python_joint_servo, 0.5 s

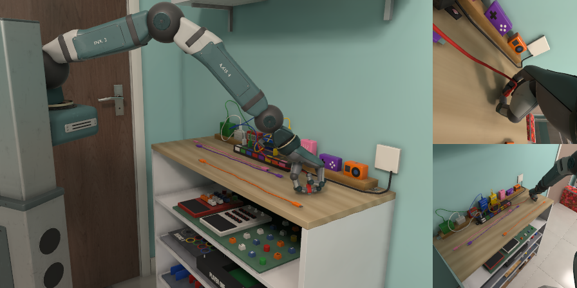R joints 70 65 74 3 -21, 297 -664 3, -18 -13 -97, 59 -81 0, 1, tips 18 34 107, 18 57 110, 7 44 67. Torso joints 712. Base. Camera -671 -816 376, 89 39 -24, 41 -91 1
arm.servo_j([1.230, 1.126, 1.285, 0.050, -0.366])
arm.gripper.move(0.001)
arm.move_thumb(0.018, 0.034, 0.107)
arm.move_index(0.018, 0.057, 0.110)
arm.move_middle(0.007, 0.044, 0.067)
torso.move(0.712)
base.move(0.000, 0.000, 0.000)

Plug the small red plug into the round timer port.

arm.servo_j([1.229, 1.131, 1.283, 0.048, -0.364])
arm.gripper.move(0.000)
arm.move_thumb(0.019, 0.040, 0.105)
arm.move_index(0.019, 0.052, 0.107)
